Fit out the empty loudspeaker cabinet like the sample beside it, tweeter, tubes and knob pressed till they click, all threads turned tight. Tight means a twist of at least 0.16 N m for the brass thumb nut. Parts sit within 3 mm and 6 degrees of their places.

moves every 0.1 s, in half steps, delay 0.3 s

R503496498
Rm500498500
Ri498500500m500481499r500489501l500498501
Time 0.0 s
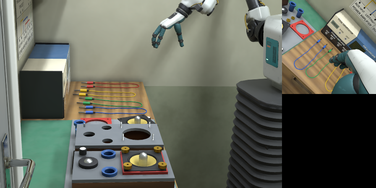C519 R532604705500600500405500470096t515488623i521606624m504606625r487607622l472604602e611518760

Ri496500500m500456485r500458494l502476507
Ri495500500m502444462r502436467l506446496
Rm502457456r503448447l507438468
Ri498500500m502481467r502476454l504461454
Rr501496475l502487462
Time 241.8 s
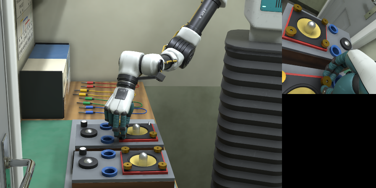C519 R490640556500600500461500408014t515533623i524563625m506561624r490540563l479539557e540598647

R501496502501610502500m500494497r500501497l500500498
R501494502501602502500t503511497i499496499m500496498r500500498
R501494502501564502500t502503500i500499500m500499500r500500501l500500501
R500494500501522502500t503499500i500502500m500502500
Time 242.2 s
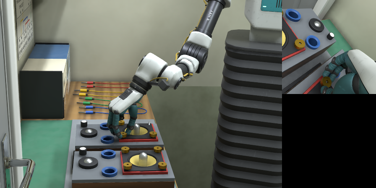C519 R490640556501600499405500469014t513532624i524562624m506560624r490540559l479540554e553597632

R501494502500474500500t503497500i500504500m500503500
R501496502502440499500t503496500i500505500m500505500
R501498502502426499500i500502500
R503496500500424500500t502504500i500498501m500498501r500500506l500499505
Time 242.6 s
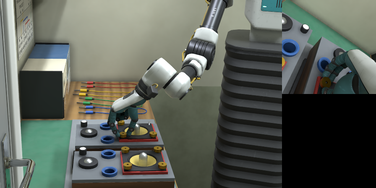C519 R490640556499600500400499506016t511530624i524562624m506561625r490540559l478540554e555593626

R503496500500424500500i500498501
R503496500500430500500i500497500
R503496500498458501500t500502500i500501500m500500499
Rt500508498i499498499m500498498r500500499l501500499
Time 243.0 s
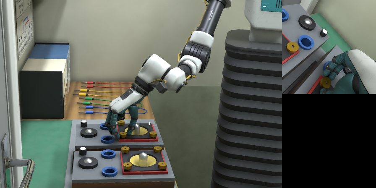C519 R489640556500600500409500459022t514528624i524565625m506565625r490540561l478540555e552598636

Rt500515495i499495498m500495497r500500497l501500497
Rt501517494i499493498m500493497
R501496502500512500500r500500497
R500496500500550497500r500500497l501501497
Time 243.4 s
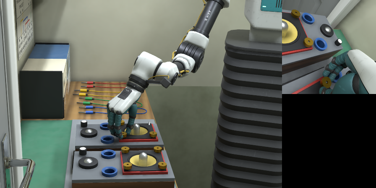C519 R490640556499600500427499432018t516530625i524564625m506562625r490540566l478539559e548600643

R500496500500590497500
R501496502501608502500m499493498r500500497
R501496502501600502500r500500497l500500498
R500494503501560502500
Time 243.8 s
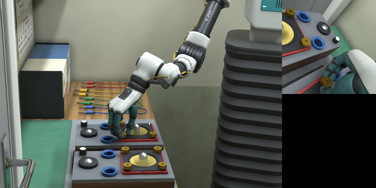C519 R490640556501600500417500444015t516532624i524561624m507562624r491540562l479539556e550599640

R501494504501522502500t507515496m500493497r499501498l500500498
hold
hold
Rt505511497i499497499m500495498l500501499
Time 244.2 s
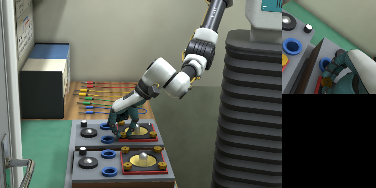C519 R490640556500600500400500506014t511532623i524560624m506561625r491540558l479540553e555592625

Rt501503499i500499500m500499500l500501500
Rt499499500i500501500m500502500l500500501
Rt499497500i500503500m500504500r500499500
Rt500496500i500504500m500505500
R501496502
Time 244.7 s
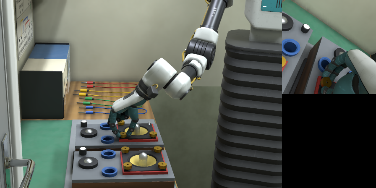C519 R490640556500600500400500507014t513532624i524561624m506561625r490541557l479541552e555592625

Ri500501500l501500500
Rt501499500i500501500m500502500r500500503l500500502
R504492502t502498500i499502500m500502500l500500503
R506472505500498500500i499503501r500499504l500499503
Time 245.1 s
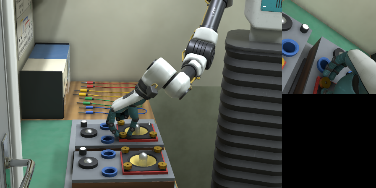C519 R489640557500600500400500507023t512527624i524565625m506566625r490540558l478540553e555592625

R510454513500496500500r500501504l500500502
R519444534498490501500t501499501l500500502
R527448555500484500500i500501500r500501504l501500502
R539462573500480500500r500500502
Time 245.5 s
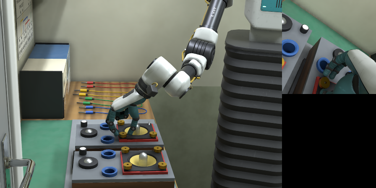C519 R490638557500600500400500506027t514525624i524567625m506568625r490540561l478540555e555592626

R546476586500480500500r500500502l501500502
R549498593502480499500r500500501
R549512593502478499500
R549530589502478499500l500499501
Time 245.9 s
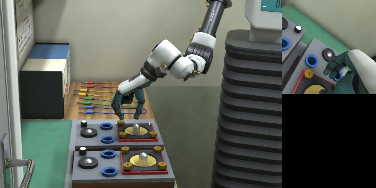C519 R496627569500600499400499494029t514524625i523569625m506568625r490540565l479540558e556604643

R545546581500478500500
R538564569500478500500
R531580557500480500500
R521590537502480499500
